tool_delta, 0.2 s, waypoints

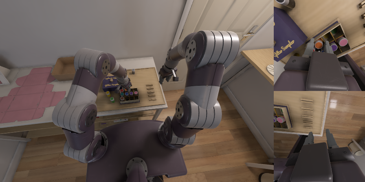R 191 565 423, -1 100 1, 92 0 40, 44. L -81 676 425, 7 99 12, 78 2 -62, 36. Base. Camera 746, 0 86 52, 100 0 0

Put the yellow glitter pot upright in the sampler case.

R500500500500500500500 L494491480500500500508 B500500500
